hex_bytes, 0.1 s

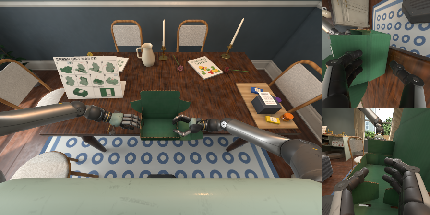R 84 651 325, -100 0 -2, -2 -17 98, 38, tips 0 -28 145, 23 27 146, 0 27 146, -23 22 146. L -159 662 333, 82 57 -2, -57 82 0, 65, tips 0 42 145, 23 -41 147, 0 -41 147, -23 -41 146. Base. Head 0 55. Camera 1500, 0 82 57, 100 0 0

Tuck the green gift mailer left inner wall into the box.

80080080080380A7CFBC18008417F08007E18028007E18018007B27FB8008008008008008007A0800800800800800800800800800800800800800800800800800
